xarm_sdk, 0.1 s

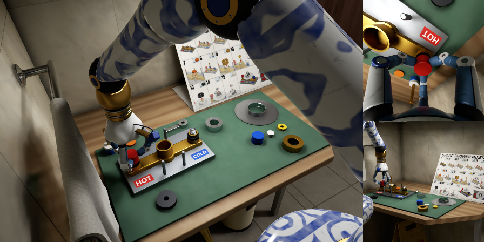R 555 221 70, 0 0 -100, -2 100 0, 29, tips 0 -23 132, 19 10 132, -19 11 132. Camera 76 300 566, 69 -34 -64, -48 -87 -6
arm.set_servo_cartesian([554.6, 220.9, 70.1, 179.9, 0.2, -178.6])
arm.set_gripper_position(175)
arm.move_thumb(0.0, -23.5, 131.9)
arm.move_index(19.3, 10.5, 131.7)
arm.move_middle(-19.5, 11.3, 131.8)

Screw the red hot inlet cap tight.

arm.set_servo_cartesian([553.4, 221.0, 69.7, 179.7, 0.2, -206.6])
arm.set_gripper_position(88)
arm.move_thumb(0.0, -17.3, 128.8)
arm.move_index(10.2, 5.7, 126.6)
arm.move_middle(-10.1, 6.3, 126.7)
